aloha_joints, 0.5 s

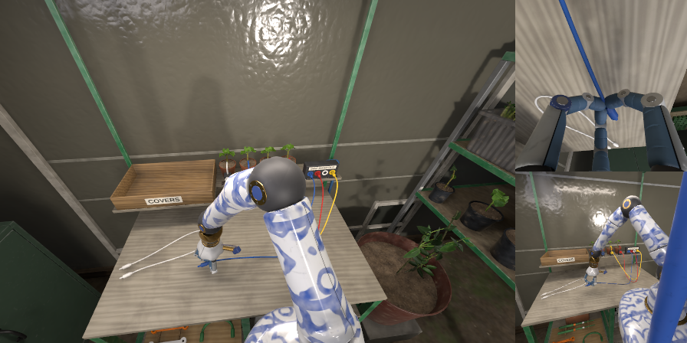R joints -18 36 20 113 -14 25 -91, 420 277 69, 4 15 -99, -74 67 7, 0, tips 0 -1 132, 11 8 131, -9 4 131. Torso joints 577. Base. Camera 26 142 794, 78 -8 -62, -10 -99 0
[-0.321, 0.637, 0.347, 1.981, -0.249, 0.444, -1.589, 0.00, 0.000, -0.001, 0.132, 0.011, 0.008, 0.131, -0.009, 0.004, 0.131, 0.577, 0.000, 0.000, 0.000]

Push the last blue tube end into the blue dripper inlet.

[-0.288, 0.546, 0.369, 1.976, -0.170, 0.531, -1.609, 0.09, 0.000, 0.016, 0.116, -0.011, -0.006, 0.110, 0.012, -0.008, 0.110, 0.578, 0.000, 0.000, 0.000]
